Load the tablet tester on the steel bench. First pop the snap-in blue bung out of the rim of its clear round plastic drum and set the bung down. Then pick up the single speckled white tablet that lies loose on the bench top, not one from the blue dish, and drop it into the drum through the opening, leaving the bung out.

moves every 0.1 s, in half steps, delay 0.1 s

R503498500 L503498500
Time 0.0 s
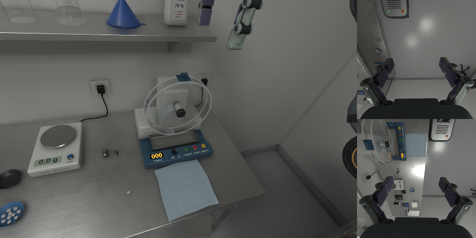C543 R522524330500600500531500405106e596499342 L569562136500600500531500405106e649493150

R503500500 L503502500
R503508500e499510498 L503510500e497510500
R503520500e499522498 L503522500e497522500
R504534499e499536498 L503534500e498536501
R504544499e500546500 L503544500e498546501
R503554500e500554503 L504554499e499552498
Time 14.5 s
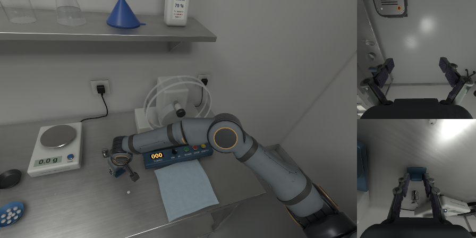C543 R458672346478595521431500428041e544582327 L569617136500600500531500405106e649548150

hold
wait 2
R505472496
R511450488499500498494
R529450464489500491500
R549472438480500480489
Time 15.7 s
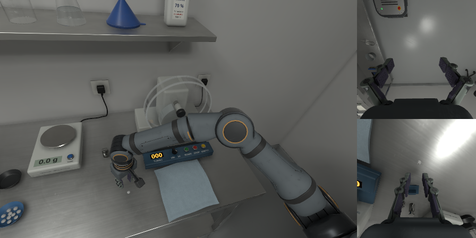C543 R470667329496600503431500428030e547576327 L569617136500600500531500405106e649548150

hold
hold
hold
hold
R505512496500500500497
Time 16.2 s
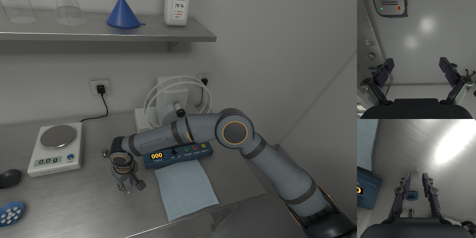C543 R473667326500600500431500428030e547576326 L569617136500600500531500405106e649548150

R505526493500500500495
R505534490
R503534492
R505526493
R505518496
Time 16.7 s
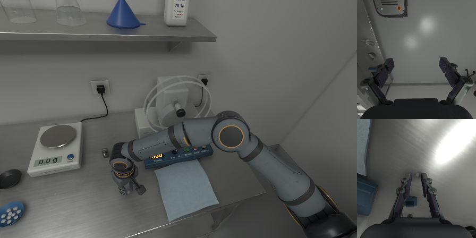C543 R473674325500600500431500428025e545578325 L569617136500600500531500405106e649548150

hold
R503502500
hold
R503500500500500500490
R503500500500500500490
R503500500500500500490
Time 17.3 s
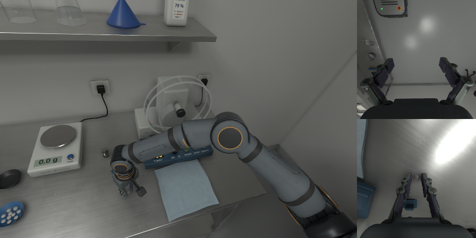C543 R473675324500600500431500428025e545579325 L569617136500600500531500405106e649548150

hold
R503500500500500500491
hold
hold
hold
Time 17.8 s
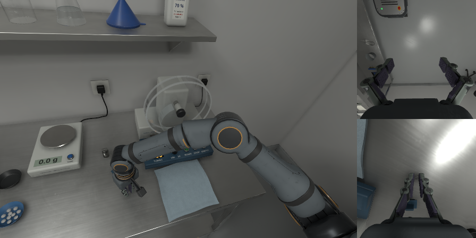C543 R473675324500600500431500428011e545579325 L569617136500600500531500405106e649548150

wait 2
R504474505
R508446512
R517412528502502499500
R526394541505504496500
R535384552506504495500
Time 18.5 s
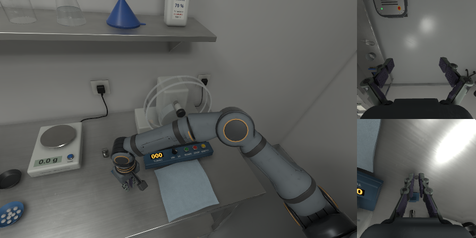C543 R474666327500600500430500428011e548576328 L569617136500600500531500405106e649548150

R539384556506504495500
R542384557506504495500
R542384557507506496500
R542382554509506498500
R543382555509506498500
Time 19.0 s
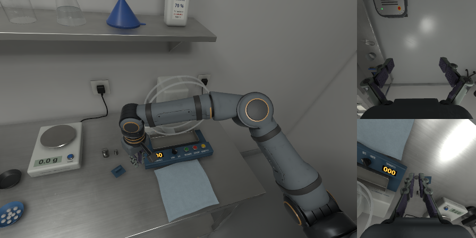C543 R482640340503600504428505431011e560570338 L569617136500600500531500405106e649548150

R545382554510506499500
R546384555510506502500
R549386556510506502500
R550386557510506505500
R554386556510506505500
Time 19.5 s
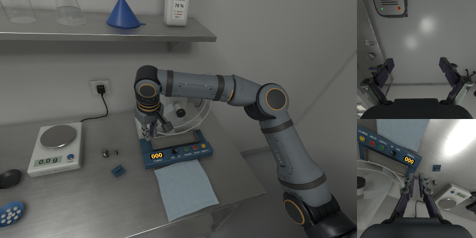C543 R492615352501599511425508434011e571566344 L569617136500600500531500405106e649548150

R556388555511508506500
R560388554511508506500
R562388552512508508500
R563390554512508508500
R563394559512508511500
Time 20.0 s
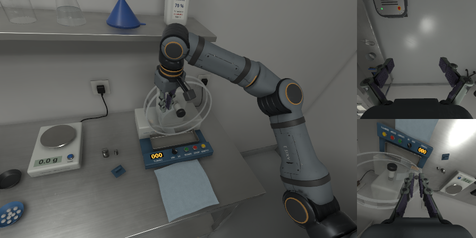C543 R504591364496598518421508439011e581563346 L569617136500600500531500405106e649548150

R562406573512508514500
R557420589512508516500
R550448602512506519500
R540474609509506519500
R524502591506504513500
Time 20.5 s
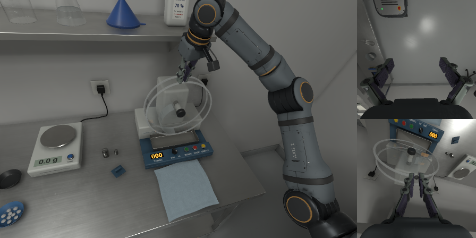C543 R515574382485595526417503444011e589562349 L569617136500600500531500405106e649548150

R513518566505504509500
R503518534
hold
hold
hold
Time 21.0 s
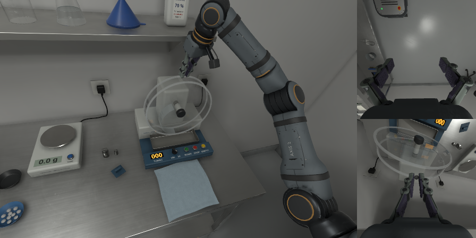C543 R517577393481594528416499445011e591569354 L569617136500600500531500405106e649548150

hold
hold
hold
R502498499500500500517
hold
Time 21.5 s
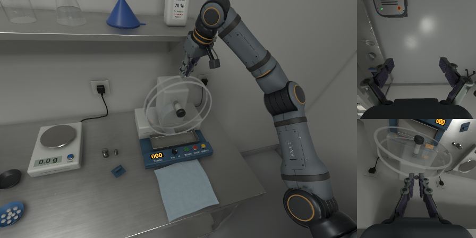C543 R517577393481594529416500445011e591569354 L569617136500600500531500405106e649548150

hold
hold
R504498499
hold
R503490492500500500505
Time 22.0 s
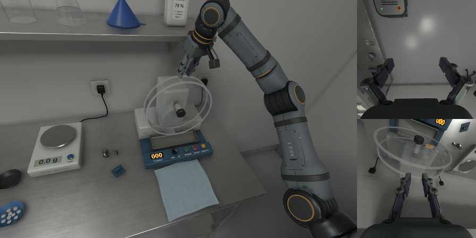C543 R517577393481594529416500445028e591569354 L569617136500600500531500405106e649548150

R500478476
R497462454500500500515
R496454432
R496452416500500500528
R493460410
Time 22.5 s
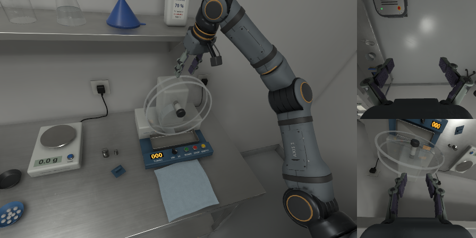C543 R516571385481594529416500445050e591564350 L569617136500600500531500405106e649548150

R493470419500500500521
R494480436
R497488457
L503498500
hold
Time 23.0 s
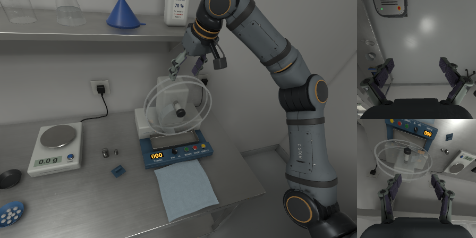C543 R514566370482594529416501446075e592557344 L569617136500600500531500405106e649548150

hold
hold
hold
hold
hold
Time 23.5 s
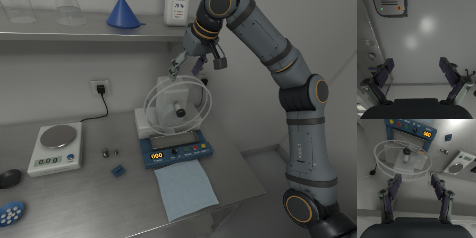C543 R514566370482594529416500446075e592556344 L569617136500600500531500405106e649548150

hold
hold
hold
hold
hold
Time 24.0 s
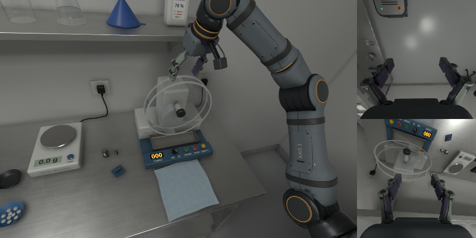C543 R514566370482594529416500446075e592556344 L569617136500600500531500405106e649548150

done
